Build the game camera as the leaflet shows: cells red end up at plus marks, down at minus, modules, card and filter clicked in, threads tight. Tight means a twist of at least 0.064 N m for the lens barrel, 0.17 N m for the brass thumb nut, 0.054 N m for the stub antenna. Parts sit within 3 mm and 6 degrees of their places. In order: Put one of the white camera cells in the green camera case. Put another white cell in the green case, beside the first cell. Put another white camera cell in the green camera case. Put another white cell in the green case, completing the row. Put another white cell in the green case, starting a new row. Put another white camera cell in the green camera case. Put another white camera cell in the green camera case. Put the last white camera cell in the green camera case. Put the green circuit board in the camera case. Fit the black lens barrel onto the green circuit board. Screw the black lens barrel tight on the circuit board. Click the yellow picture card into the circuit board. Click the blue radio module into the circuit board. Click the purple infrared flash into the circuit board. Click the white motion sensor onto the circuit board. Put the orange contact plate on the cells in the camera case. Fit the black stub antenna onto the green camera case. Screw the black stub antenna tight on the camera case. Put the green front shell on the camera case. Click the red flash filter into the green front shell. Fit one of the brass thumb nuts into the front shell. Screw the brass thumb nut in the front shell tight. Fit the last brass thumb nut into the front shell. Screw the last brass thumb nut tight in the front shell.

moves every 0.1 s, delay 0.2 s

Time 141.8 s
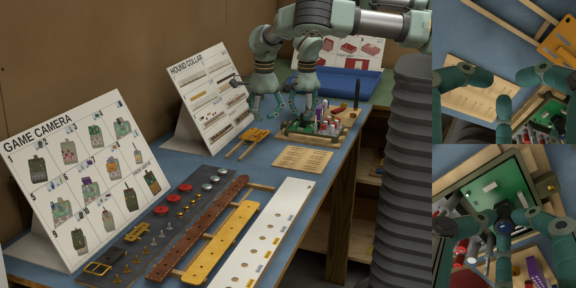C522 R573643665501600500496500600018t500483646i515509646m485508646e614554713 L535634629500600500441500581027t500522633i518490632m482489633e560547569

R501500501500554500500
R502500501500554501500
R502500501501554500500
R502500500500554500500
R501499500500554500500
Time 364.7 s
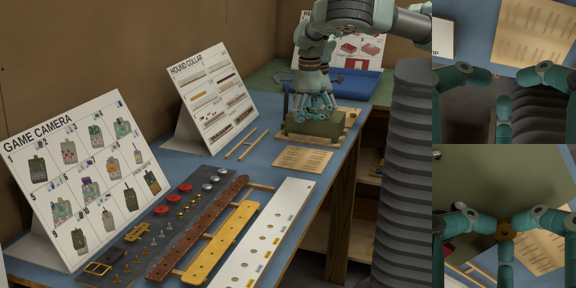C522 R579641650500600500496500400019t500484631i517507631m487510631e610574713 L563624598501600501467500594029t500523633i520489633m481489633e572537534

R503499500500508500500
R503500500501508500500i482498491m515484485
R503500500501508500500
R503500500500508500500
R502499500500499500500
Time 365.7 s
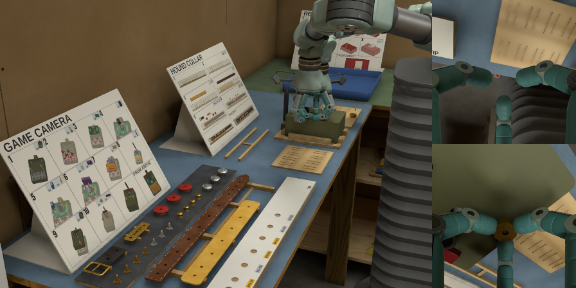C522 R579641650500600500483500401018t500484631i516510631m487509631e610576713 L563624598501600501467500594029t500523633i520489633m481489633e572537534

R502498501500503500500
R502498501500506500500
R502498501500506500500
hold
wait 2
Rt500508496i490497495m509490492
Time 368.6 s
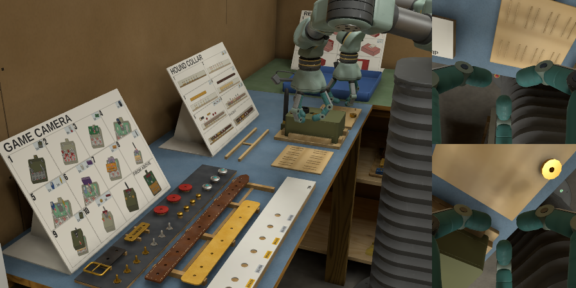C522 R612642689499600500597501476031t500477632i520511632m480512632e641563747 L563624598501600501467500594029t500523633i520489633m481489633e572537534

R524527526500470499500e526507512
R515522516500480500500
R507514507
hold
hold
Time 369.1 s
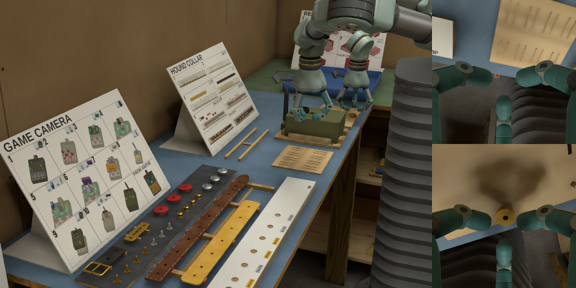C522 R623652701500600499597500524031t500477632i520511632m480512632e657563755 L563624599501600500467500594029t500523633i520489633m481489633e572537534

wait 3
R500499499
R499499499
hold
hold
R501499499
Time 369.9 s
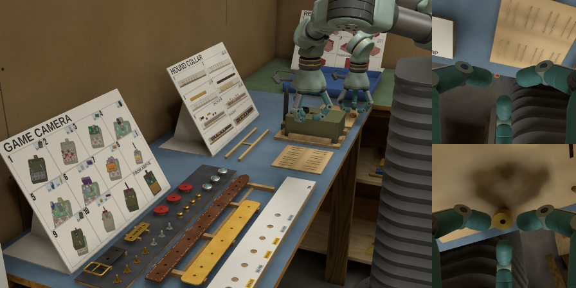C522 R623654702500600500596500527031t500477632i520511632m480512632e657564755 L563624599501600500467500594029t500523633i520489633m481489633e572537534

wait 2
R502509499500499500500
R502518499
R502518499
R501509499501500500500t500504500i497498500m503498500
Rt500505500i496498500m504498500
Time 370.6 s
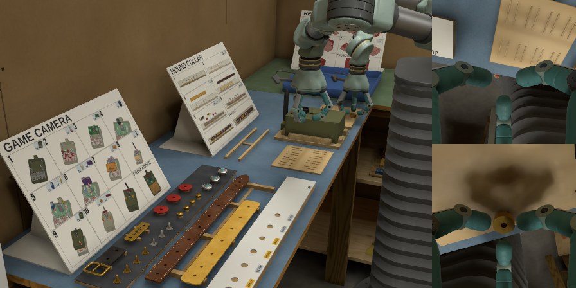C522 R623657701500600499596500528031t500477632i520511632m480512632e656566755 L563624598501600500467500594029t500523633i520489633m481489633e572537534

Rt500505500
Rt500504500i496498500m504498500
Rt500503500i496498500m504498500
Rt500499500i499500500m500499500
Rt500501499i497498498m503498498
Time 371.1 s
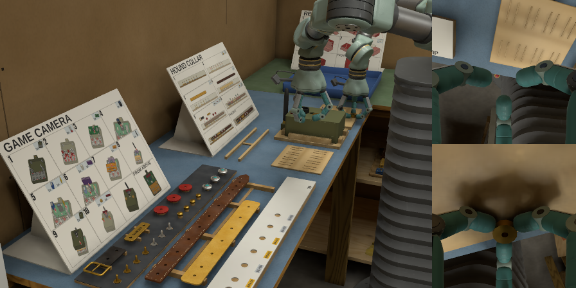C522 R623659701500600500596500528021t500482633i517510633m484510633e655567754 L563624598501600500467500594029t500523633i520489633m481489633e572537534

Rt500503497i494497496m506496496
Rt500505496i492496494m508496494
Ri493496495m507496495
Rt500502498i496498497m504498497
Rt500502499i496498498m504498498
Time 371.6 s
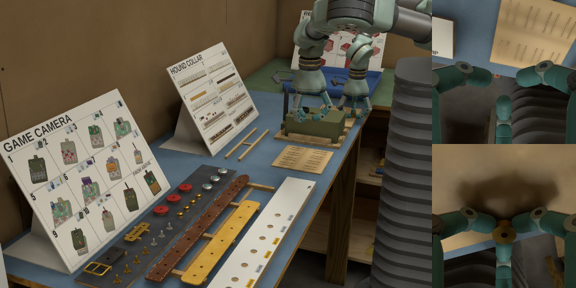C522 R623659701500600500596500528019t500482632i515509632m485508632e655567754 L563624599501600500467500594029t500523633i520489633m481489633e572537534

hold
hold
R501497499
R500490499500498500500
R498482498500494500500
R493477494500485500500
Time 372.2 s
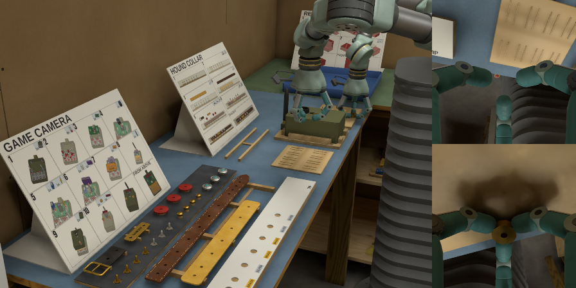C522 R623659701500600500596500528020t500482632i516508632m484509632e655567754 L563624599501600500467500594029t500523633i520489633m481489633e572537534

R489476488500476500500
R485478484500468500500
R483480482500463500500e472475485
R483483483500461500500
R483484483500460500500t500504498i495497497m506497496
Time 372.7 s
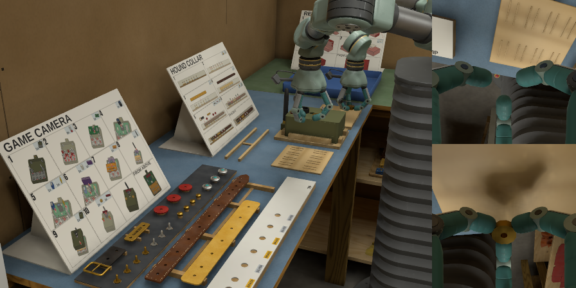C522 R619650698500600500583500556020t500482632i516508632m484509632e651560752 L563624599501600500467500594029t500523633i520489633m481489633e572537534

R484486484500460500500i494497497
R485487485500460500500m507496496
R485487486500460500500t500504498i493497496
R485487486500460501500
R485488486500460501500
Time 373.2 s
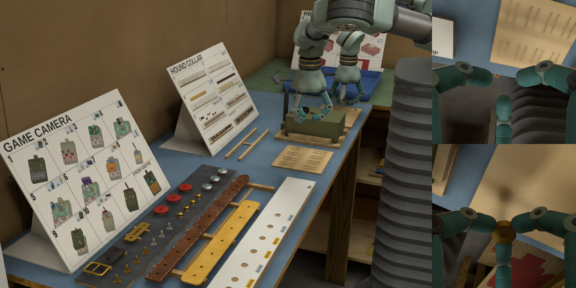C522 R611644691500600500536499593019t500482632i516508632m485508631e640551745 L563624598501600500467500594029t500523633i520489633m481489633e572537534

R486488485500459500500e482481480
R486488485500459500500
R486488486500459500500
R486488486500460500500
R485488486500460500500
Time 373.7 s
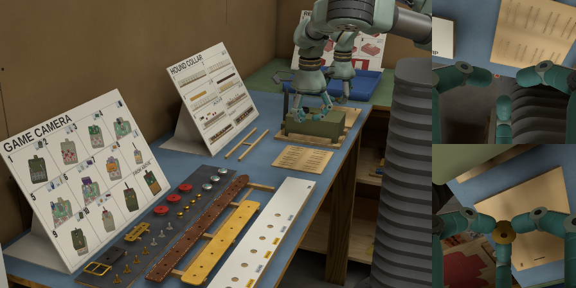C522 R605639685500600501480499598019t500482632i515508631m485508631e632542737 L563624598501600500467500594029t500523633i520489633m481489633e572537534

R485487485500460500500
R484487484500460500500
R482487482500459500500
R481487481500460500500
R480488481500464501500
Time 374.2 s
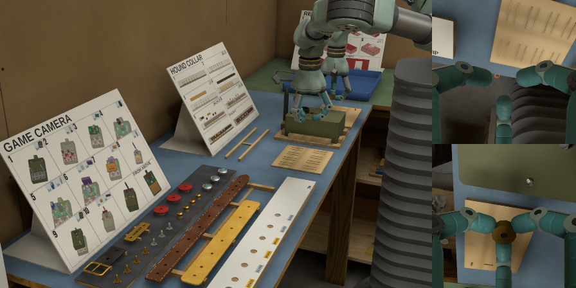C522 R597634678500600501423499564019t500482632i515508631m485508631e626536729 L563624598501600500467500594029t500523633i520489633m481489633e572537534

R482492483500470501500
R487500487500479500500
R493506492500487500500
R498507497
hold
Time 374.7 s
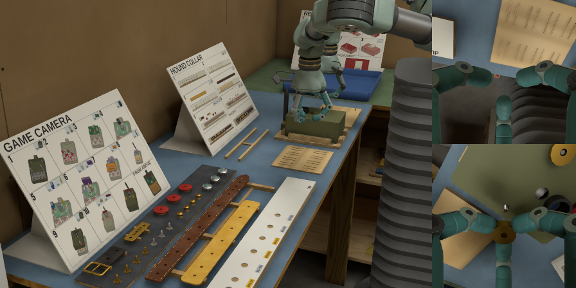C522 R589631670500600501403499522019t500482632i515508631m485508631e621533721 L563624598501600501467500594029t500523633i520489633m481489633e572537534

hold
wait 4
R502499501
hold
hold
hold
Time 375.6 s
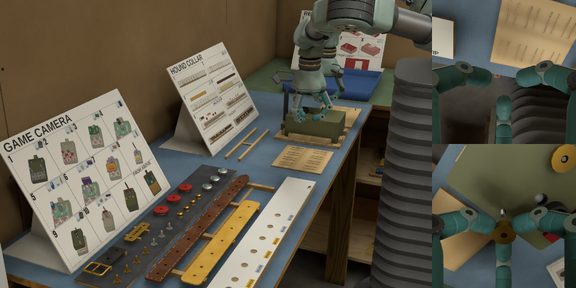C522 R588633670499600501402499519019t500482632i515508631m485508631e619535720 L563624598501600501467500594029t500523633i520489633m481489633e572537534

hold
R502501500
R502503500
R502505500
R502506500
R502506500
R502506500
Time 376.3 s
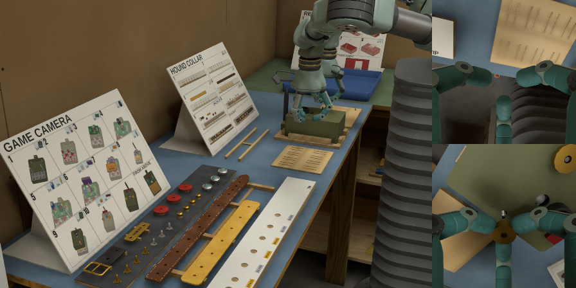C522 R589634670499600501402499519019t500482632i515508631m485508631e619535720 L563624598501600501467500594029t500523633i520489633m481489633e572537534

R502505499
R502505499
hold
R501502501
R501502501
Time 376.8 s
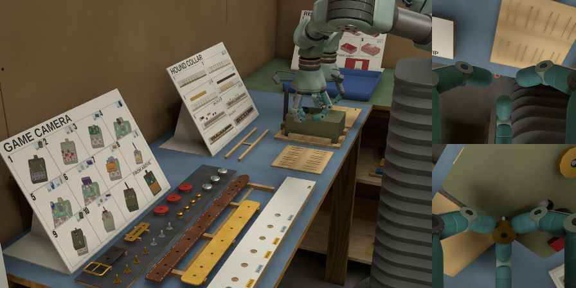C522 R589637670499600501402499519019t500482632i515508631m485508631e618538719 L563624598501600500467500594029t500523633i520489633m481489633e572537534

R502503501
R502504500
R502504500501499500500e496502495
R501505500e496502496
R501498500500500500500i495497497e500502501
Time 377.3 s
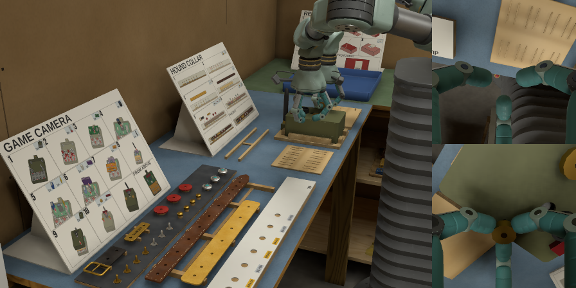C522 R589639670499600501402499519019t500482632i515508631m485508631e618539719 L563624598501600500467500594029t500523633i520489633m481489633e572537534

Rt500503499i496497498m505497497e501502503
hold
Ri496498498
hold
R502499500
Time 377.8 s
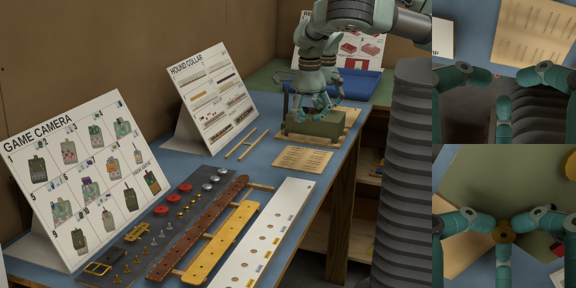C522 R589639670499600501402499519019t500482632i516508631m485508632e617539719 L563624598501600500467500594029t500523633i520489633m481489633e572537534

R502499500500502500500t500502499m504497497
R502499500500516500500
R502500500500534501500
R501500500500547501500i496499498
R501500500500552501500
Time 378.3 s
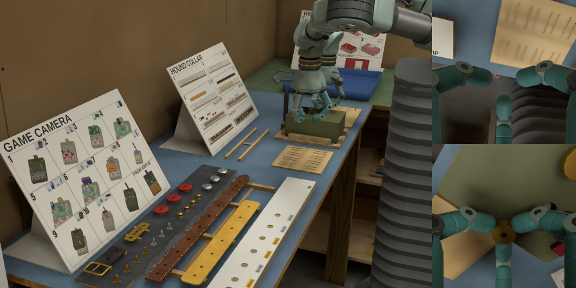C522 R589639670499600501403499524020t500482632i516508632m484508632e617539719 L563624598501600500467500594029t500523633i520489633m481489633e572537534

R502500500500553500500t500504498i495498498m506496497
R502501500499554500500t500504497i495497497m507496496
R502501500499554501500t500505497i494497496
R502500500500554501500
R502499500500553500500t500504498
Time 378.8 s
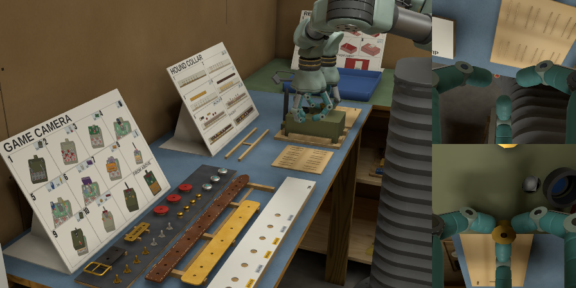C522 R589640670500600501446499584019t500482632i516508632m484508631e617543721 L563624598501600500467500594029t500523633i520489633m481489633e572537534

R502499500500553500500i494497497
R501500500499554500500
R501500500500554501500
R502500500500554501500
R502500500500553501500
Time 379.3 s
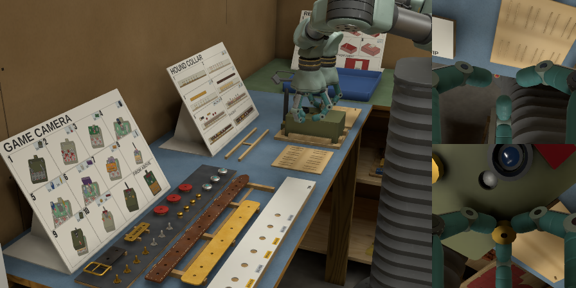C522 R589640670500600501525499597019t500482632i516508631m485509631e618548724 L563624598501600500467500594029t500523633i520489633m481489633e572537534

R502499500499553500500
R502499500499553500500
R502500500500554500500
R502500499500554501500
R502500499500554501500
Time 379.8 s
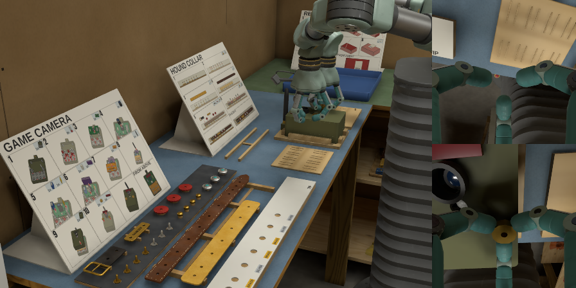C522 R589640670500600500588500548019t500482632i516507632m485509631e619554727 L563624598501600500467500594029t500523633i520489633m481489633e572537534

R502500500500553500500
R502500500500553500500
R502500500500554500500i492499496m505495496
R502500500500554501500
R502500500499554500500
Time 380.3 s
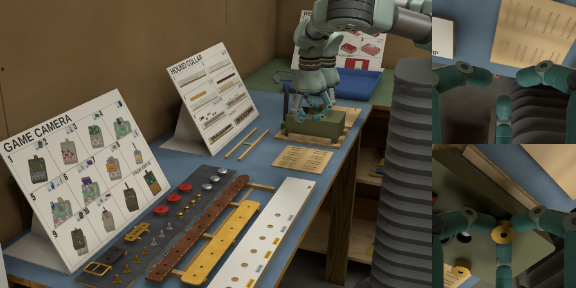C522 R589641670500600500595500468019t500482632i516507632m485508631e620560729 L563624598501600500467500594029t500523633i520489633m481489633e572537534

R502500499499553500500
R501500500499554500500
R501499499500554500500
R501500500500554501500
R501500500500553501500
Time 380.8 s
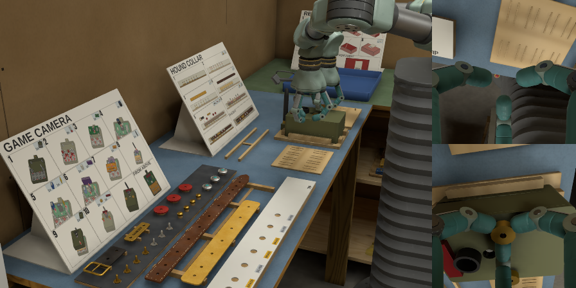C522 R589641670499600500541500409019t500482632i515507631m485508631e622568731 L563624598501600500467500594029t500523633i520489633m481489633e572537534

R502500500500553501500
R502499500500553500500
R501500500499553500500
R501500500499540500500
R501500500500523500500
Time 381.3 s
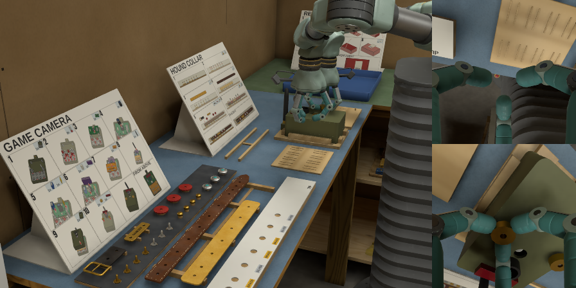C522 R589641670499600501462500408019t500482632i515508631m484508631e623575731 L563624598501600501467500594029t500523633i520489633m481489633e572537534

hold
hold
Ri495498498
hold
Rt500502499i498499499m503498498
